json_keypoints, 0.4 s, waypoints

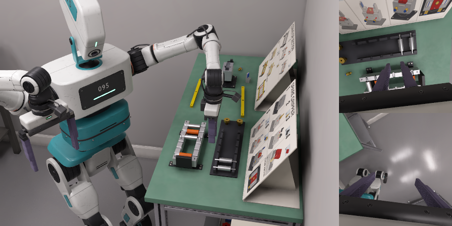R 381 -336 1145, 0 0 -100, 0 -100 0, 128. L 490 238 957, -1 0 -100, 57 -82 0, 32. Base. Camera 1356 -710 1956, -63 53 -57, 67 74 -5
{"right": {"points": [381.1, -336.2, 1265.0, 381.2, -262.3, 1145.0, 381.2, -410.3, 1145.0]}, "left": {"points": [490.8, 238.7, 1077.0, 504.7, 216.9, 957.0, 475.0, 259.9, 957.1]}, "base": [0.0, 0.0, 0.000]}

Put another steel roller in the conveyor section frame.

{"right": {"points": [381.2, -336.4, 1265.1, 381.2, -262.4, 1145.2, 381.2, -410.4, 1145.1]}, "left": {"points": [552.4, 244.0, 1048.3, 567.7, 221.8, 928.1, 536.3, 267.3, 928.4]}, "base": [-0.1, 0.0, 0.000]}
